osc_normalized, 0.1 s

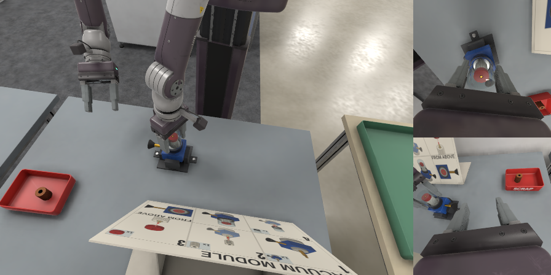R 485 -204 985, 74 35 -57, 42 -91 0, 61. L 489 11 926, 1 0 -100, 94 -35 0, 58. Base. Camera 806 182 1449, -56 -13 -82, -30 95 6

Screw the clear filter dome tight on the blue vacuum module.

[0.000, 0.000, 0.000, 0.000, 0.000, 0.000, -0.30, 0.002, 0.005, 0.000, 0.001, -0.001, 0.339, -0.24, 0.000, 0.000, 0.000]
